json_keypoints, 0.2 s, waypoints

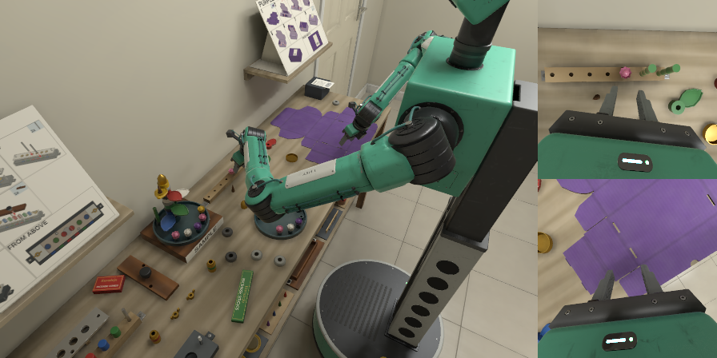R 384 -355 80, 38 -18 -91, -43 -90 0, 50. L 702 34 77, 41 -8 -91, -19 -98 0, 36. Base. Camera 72 889 975, 37 -64 -67, -87 -50 0
{"right": {"points": [337.6, -333.4, 189.1, 398.4, -323.8, 80.4, 368.6, -387.1, 80.6]}, "left": {"points": [652.9, 44.2, 185.6, 697.1, 7.0, 76.7, 707.8, 61.9, 76.7]}, "base": [0.0, 0.0, 0.000]}

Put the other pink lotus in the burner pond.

{"right": {"points": [337.6, -333.2, 189.1, 398.4, -323.7, 80.3, 368.6, -387.0, 80.7]}, "left": {"points": [670.5, 45.8, 188.5, 714.2, 8.4, 79.6, 725.4, 63.2, 79.6]}, "base": [0.0, 0.1, 0.000]}
